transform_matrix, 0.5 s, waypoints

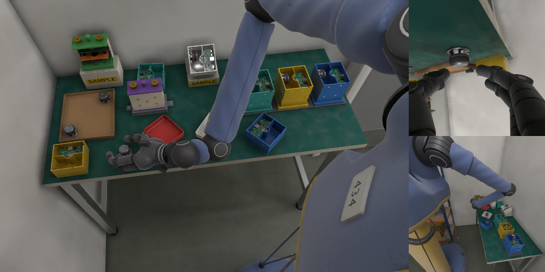R 704 -282 59, 90 -4 -44, 13 97 19, 58, tips 0 -64 176, 15 7 171, -15 27 178. Base. Camera 286 126 980, 15 -50 -85, -96 -27 -1
matrix: -0.419 0.130 0.898 0.704 0.227 0.973 -0.035 -0.282 -0.879 0.189 -0.438 0.059; gripper: 0.058; thumb: 0.000 -0.064 0.176; index: 0.015 0.007 0.171; middle: -0.015 0.027 0.178
base: 0.000 0.000 0.000

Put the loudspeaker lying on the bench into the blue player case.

matrix: -0.419 0.131 0.898 0.703 0.227 0.973 -0.035 -0.281 -0.879 0.189 -0.438 0.049; gripper: 0.053; index: 0.015 -0.003 0.168
